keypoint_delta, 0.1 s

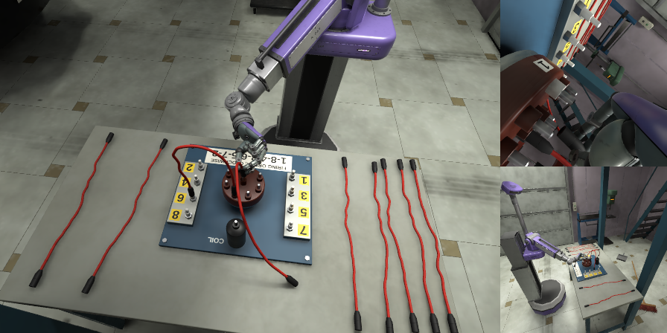R -1 672 466, -39 4 -92, 92 0 -39, 8, tips 15 34 123, 23 58 122, 2 54 123, -8 29 64, -17 31 56. Base. Camera 823, 2 82 57, 100 -2 0

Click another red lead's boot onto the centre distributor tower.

R499501500507500497493500503t504530486i499486495m504486493r500500499l500500500 B500500500
